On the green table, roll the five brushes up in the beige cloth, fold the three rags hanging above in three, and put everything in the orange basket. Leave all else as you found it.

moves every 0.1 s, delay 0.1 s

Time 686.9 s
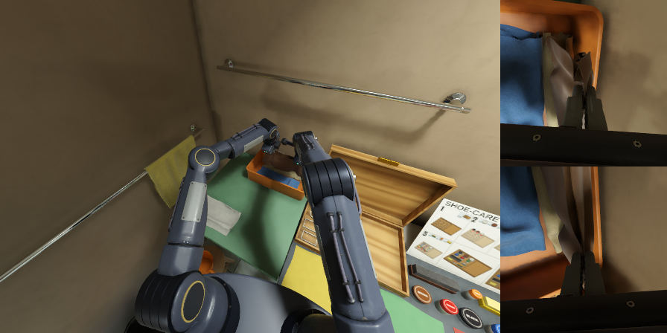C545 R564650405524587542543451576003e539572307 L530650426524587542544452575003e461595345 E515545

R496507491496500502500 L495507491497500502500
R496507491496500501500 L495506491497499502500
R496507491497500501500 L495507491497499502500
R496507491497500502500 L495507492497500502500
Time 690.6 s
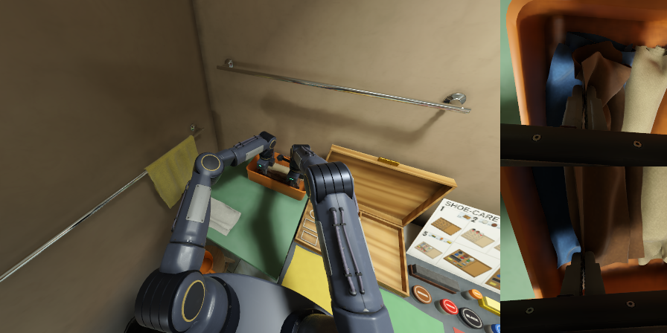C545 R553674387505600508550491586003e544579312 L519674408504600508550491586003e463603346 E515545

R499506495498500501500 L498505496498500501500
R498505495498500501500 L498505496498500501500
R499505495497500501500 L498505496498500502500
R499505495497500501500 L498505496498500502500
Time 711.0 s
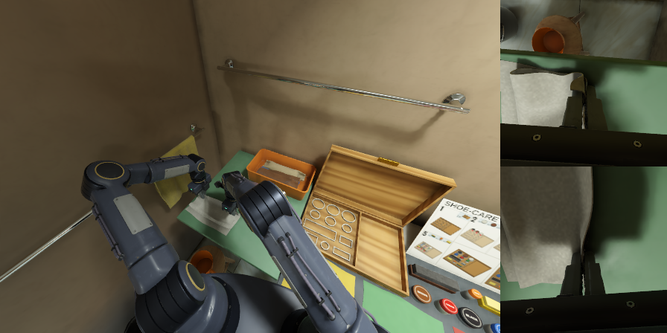C545 R479686352496600495550506587003e506581297 L437686377496600494550507586003e402589322 E515545

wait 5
R501501497 L499503496
R501500497 L499501496
R501498497 L499499497e497503498
R501496498 L499497498
R501495498 L500496498
R501494499 L500494498
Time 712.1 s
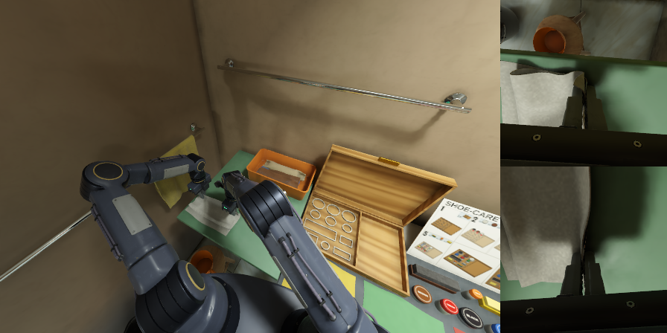C545 R479685352496600494550507587003e507580297 L437685376497600494550507586003e402589321 E515545

R501493499 L500493498501500500500
R500492499 L500492499
R500492498501500499500 L500492498
R500492498 L501491498501500500500
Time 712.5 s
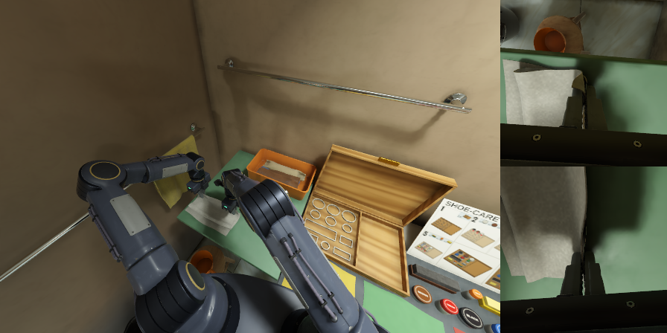C545 R479682352496600494550507587003e507578296 L437683376497600495550506586003e402587320 E515545

R500491497501500499500 L500491498501500499500
R500490497 L500490498501500499500
R500489497 L500489497501500499500
R500490497501500499500 L500489497
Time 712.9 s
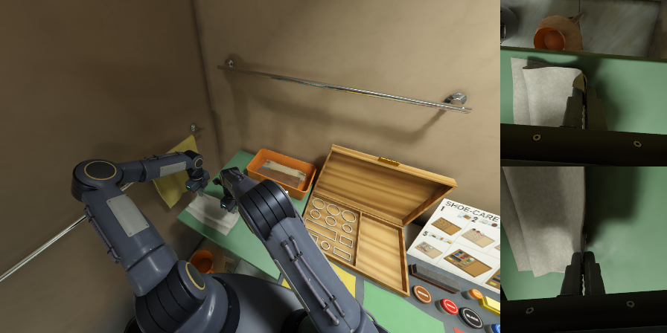C545 R479679351498600496550505587003e507576294 L437679375497600495550505586003e401585318 E515545

R500490498 L500490498501500500500
R500490498501500500500 L500491498501500500500
R501490499501500500500 L500490498
R501491498 L501490498501500499500
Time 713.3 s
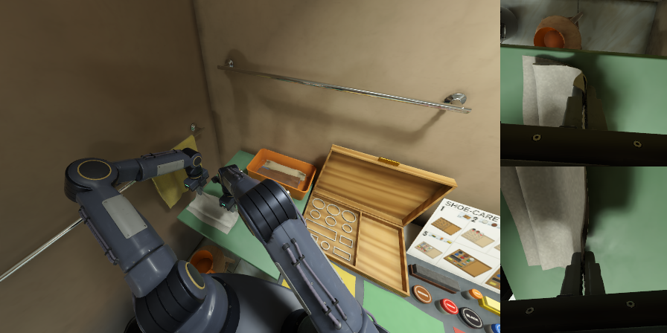C545 R479675351498600497550504587003e507573292 L437675375498600497550504586003e401582316 E515545

R501491498501500499500 L501490498
R501491498 L501491498501500500500
R502490498501500500500 L502490498501500500500
R502490498501500500500 L502490498
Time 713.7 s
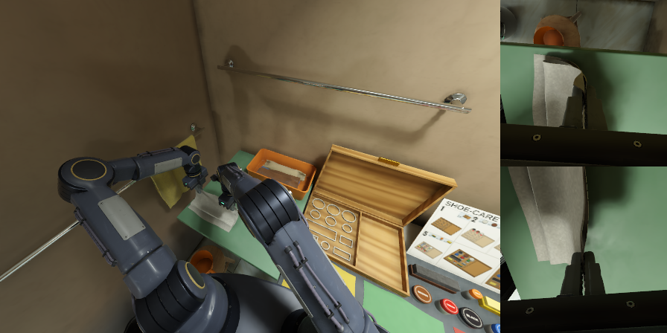C545 R479671350499600498550502587003e507571290 L437671374499600498550503586003e401580314 E515545

R502491498 L502490498501500499500
R502491498501500499500 L502491498e497498496
R502491498 L502491498501500500500e498498497
R502491497 L502490497501500500500e499497497
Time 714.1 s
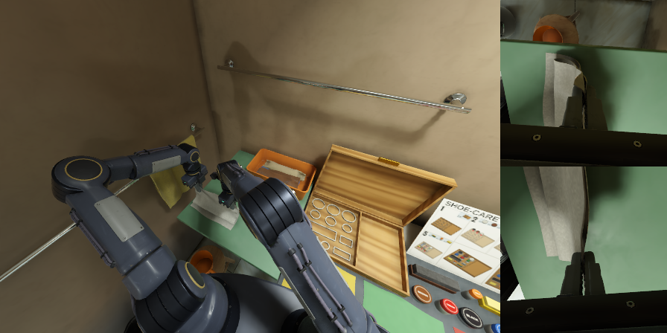C545 R480668350500600499550501587003e508569289 L437668374500600499550501586003e401578313 E515545

R503491497501500500500 L503490498
R503491498 L503491498501500499500
R502493499 L502494498
hold
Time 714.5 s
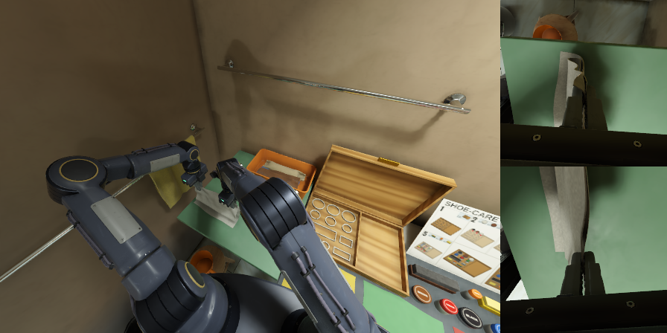C545 R480664350500600500550500586003e508567287 L438664373500600500550500587003e401576311 E515545

L501499499
hold
R501500498
hold
R502496499 L502495499
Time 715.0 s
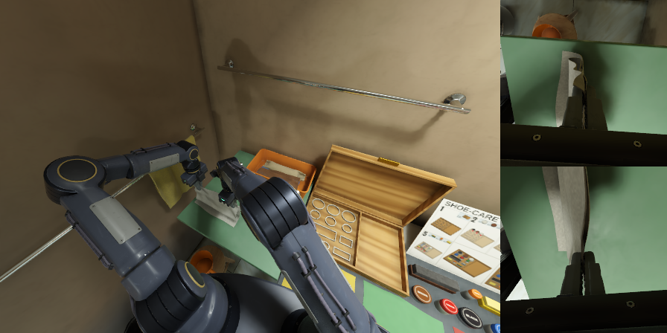C545 R480664350500600500550500586003e509566287 L438664373500600500550500587003e401576311 E515545

R505489499501499499500 L506489499
R509484500 L509484500501500500500
R510483499 L510483500
R511484500 L510483500
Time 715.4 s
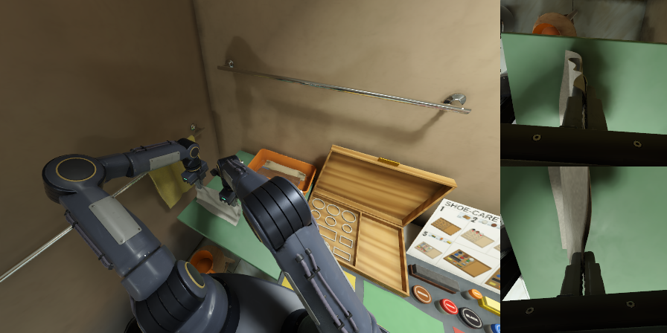C545 R483659350501600500549499587003e511563285 L441659374500600501550499587003e402573310 E515545

R510485500501501500500 L511484500501500500500
R511485500 L512485500
R511485500 L512486500
R513487501501499499500e504495496 L512486501501500499500
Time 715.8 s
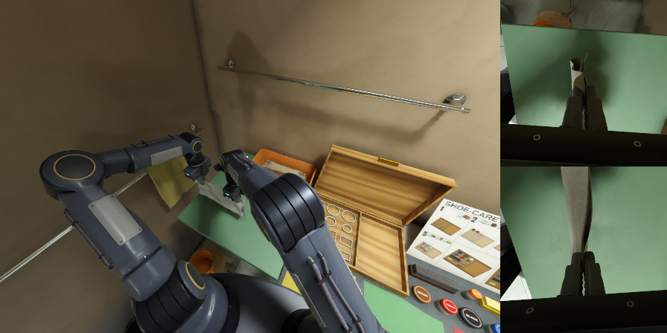C545 R486654350501600501550499586003e513560284 L444654374500600501550499586003e404571310 E515545

R514487501e504495495 L514486501
R515487500502500499500 L515487501502500499500
R516487501 L517487501
R517488501502500499500 L517488501502500499500
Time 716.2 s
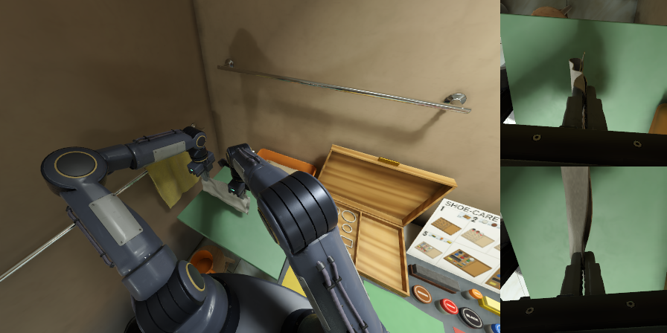C545 R492648351502600503550497587003e516557282 L450648375501600503550497587003e407569311 E515545

R518489502 L518488502
R519488502501500499500 L519488502502500499500
R520488502502500499500 L519489502
R520489502502500499500 L519489502502500499500e505502507
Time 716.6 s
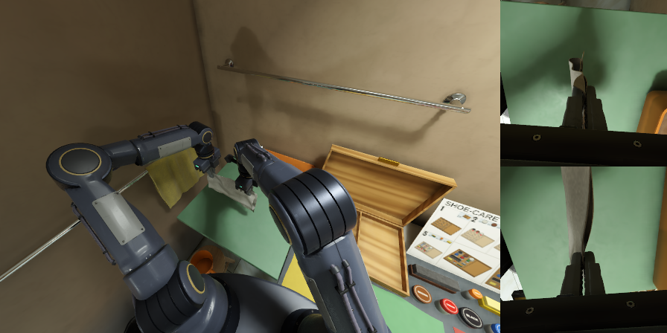C545 R499643352503600504550495587003e520554281 L457643376502600505550495586003e410567312 E515545

R520490502502500499500 L520489502502500499500
R519490503 L520490503502500499500
R519490503502500499500 L520490503
R519491503 L519491503501500499500
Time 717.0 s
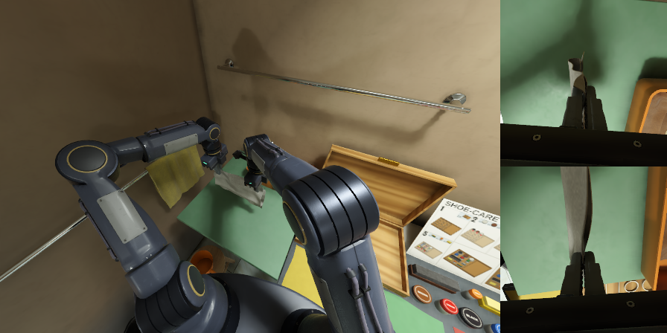C545 R507639354504600507550492587003e524551279 L465639378504600507550492586003e413567315 E515545

R519492503502500498500 L518492503502500499500
R518492504 L518492504502500499500
R517492504502500499500 L518492504502500499500
R517493504502500499500 L517493504502500499500
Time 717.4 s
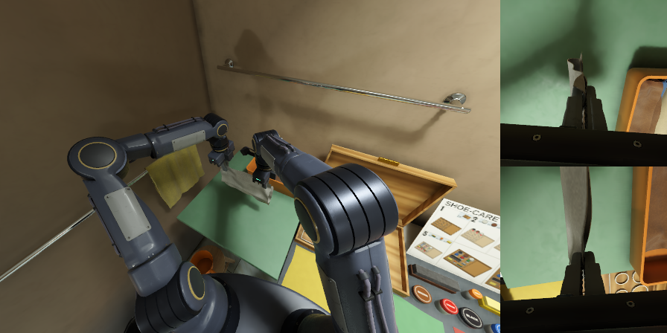C545 R515636356506599509549489586003e527549279 L473636380505599509550490586003e416567318 E515545

R518493504502500499500 L517493504502500499500
R517493505e504499501 L517493505502500499500
R516493505502500499500 L516493505502500499500
R516494505 L516493505502500499500
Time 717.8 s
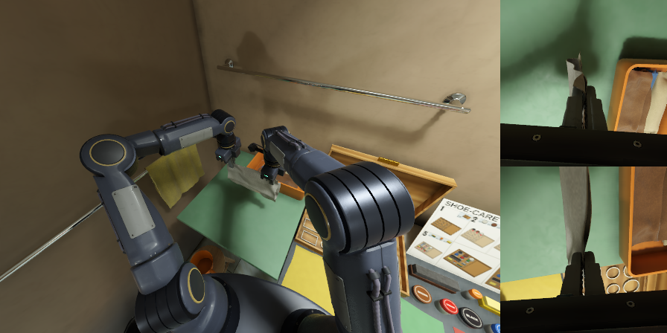C545 R522633358507599511549487586003e530548279 L480633382506599511550487586003e420568321 E515545

R517494505502500499500 L517494505502500499500
R517494506502500499500 L517494506502500499500
R517494506502500499500 L517494506502500499500
R516494506502500499500 L516494506502500499500
